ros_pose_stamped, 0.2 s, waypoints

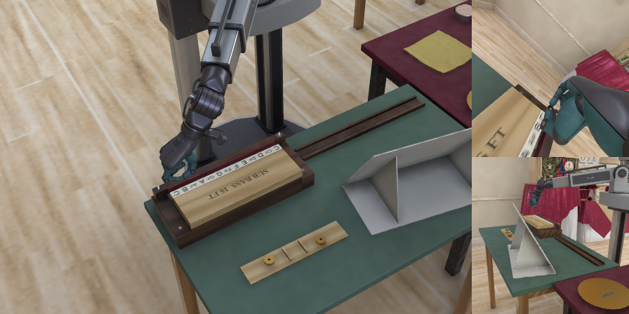R 503 -493 149, 0 -1 -100, 6 -100 1, 0, tips 19 36 104, 19 59 104, 7 32 73, -8 29 67, -17 31 59. Base. Camera 1574 -821 1334, -64 30 -71, 48 88 -7
pose: {position: {x: 0.5029, y: -0.4925, z: 0.1495}, orientation: {x: 1.000, y: 0.029, z: -0.001, w: 0.006}}
gripper: {position: 0.0000}
thumb: {thumb_x: 0.0186, thumb_y: 0.0356, thumb_z: 0.1039}
index: {index_x: 0.0194, index_y: 0.0593, index_z: 0.1041}
middle: {middle_x: 0.0069, middle_y: 0.0321, middle_z: 0.0734}
ring: {ring_x: -0.0083, ring_y: 0.0294, ring_z: 0.0665}
little: {little_x: -0.0171, little_y: 0.0311, little_z: 0.0586}
base: {forward: 0.0000, left: 0.0000, turn_left: 0.000}

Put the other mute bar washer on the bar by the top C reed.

pose: {position: {x: 0.4680, y: -0.5214, z: 0.1439}, orientation: {x: 1.000, y: 0.015, z: -0.004, w: 0.008}}
thumb: {thumb_x: 0.0179, thumb_y: 0.0381, thumb_z: 0.1018}
index: {index_x: 0.0199, index_y: 0.0549, index_z: 0.1014}
middle: {middle_x: 0.0069, middle_y: 0.0323, middle_z: 0.0740}
ring: {ring_x: -0.0083, ring_y: 0.0292, ring_z: 0.0656}
little: {little_x: -0.0163, little_y: 0.0308, little_z: 0.0595}
base: {forward: 0.0002, left: 0.0000, turn_left: 0.000}
